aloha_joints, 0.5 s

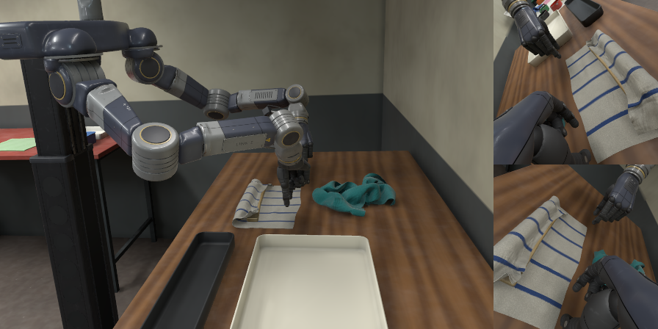R joints 29 66 -78 63 93 -69 -59, 551 -77 922, 0 -2 -100, 9 100 -2, 22, tips 15 21 124, 15 72 125, 6 44 74, -10 40 66, -21 39 60. L joints 39 61 -65 59 87 -83 -74, 556 196 921, 0 2 -100, -8 100 2, 21, tips 15 -22 124, 15 -72 125, 7 -44 74, -10 -40 66, -22 -39 59. Torso joints 635. Base. Camera 639 -1202 1351, -16 95 -28, 99 15 -6
[0.680, 1.060, -1.140, 1.030, 1.520, -1.441, -1.294, 0.22, 0.015, -0.022, 0.124, 0.015, -0.072, 0.125, 0.007, -0.044, 0.074, -0.010, -0.040, 0.066, -0.022, -0.039, 0.059, 0.513, 1.147, -1.364, 1.108, 1.630, -1.196, -1.036, 0.23, 0.015, 0.021, 0.124, 0.015, 0.072, 0.125, 0.006, 0.044, 0.074, -0.010, 0.040, 0.066, -0.021, 0.039, 0.060, 0.635, 0.000, 0.000, 0.000]

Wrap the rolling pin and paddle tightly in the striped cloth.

[0.649, 0.976, -1.148, 0.958, 1.479, -1.362, -1.375, 0.22, 0.015, -0.021, 0.124, 0.015, -0.072, 0.125, 0.007, -0.044, 0.074, -0.010, -0.041, 0.065, -0.021, -0.039, 0.060, 0.501, 1.046, -1.374, 1.036, 1.588, -1.131, -1.131, 0.23, 0.015, 0.021, 0.124, 0.015, 0.072, 0.125, 0.007, 0.043, 0.074, -0.010, 0.040, 0.066, -0.021, 0.039, 0.060, 0.635, 0.000, 0.000, 0.000]
